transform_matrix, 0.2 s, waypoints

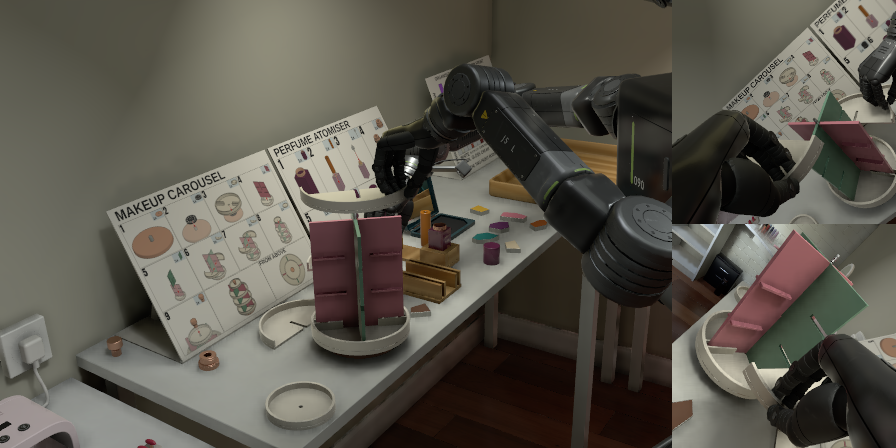R 481 -238 906, 22 18 -96, 67 69 28, 0, tips 16 37 124, 21 53 126, 5 52 124, -13 50 122, -27 49 109. L 495 27 1117, 13 -16 -98, -61 76 -21, 0, tips 15 -40 124, 21 -57 125, 4 -55 125, -13 -55 122, -28 -54 110. Base. Camera 708 1151 1524, -8 -92 -37, -99 11 -6
right matrix: -0.707 0.672 0.218 0.481 0.706 0.686 0.176 -0.238 -0.031 0.279 -0.960 0.906; gripper: 0.000; thumb: 0.016 0.037 0.124; index: 0.021 0.053 0.126; middle: 0.005 0.052 0.124; ring: -0.013 0.050 0.122; little: -0.027 0.049 0.109
left matrix: -0.780 -0.612 0.132 0.495 -0.626 0.764 -0.157 0.027 -0.005 -0.205 -0.979 1.117; gripper: 0.000; thumb: 0.015 -0.040 0.124; index: 0.021 -0.057 0.125; middle: 0.004 -0.055 0.125; ring: -0.013 -0.055 0.122; little: -0.028 -0.054 0.110
base: 0.000 0.000 0.000

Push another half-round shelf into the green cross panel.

right matrix: -0.708 0.672 0.219 0.482 0.706 0.686 0.176 -0.231 -0.032 0.279 -0.960 0.905; thumb: 0.015 0.054 0.118; index: 0.020 0.041 0.121; middle: 0.004 0.050 0.124; ring: -0.012 0.045 0.119
left matrix: -0.780 -0.611 0.134 0.495 -0.626 0.764 -0.158 0.027 -0.006 -0.207 -0.978 1.117; thumb: 0.014 -0.057 0.118; index: 0.020 -0.046 0.121; middle: 0.004 -0.050 0.123; ring: -0.012 -0.051 0.120; little: -0.028 -0.053 0.110
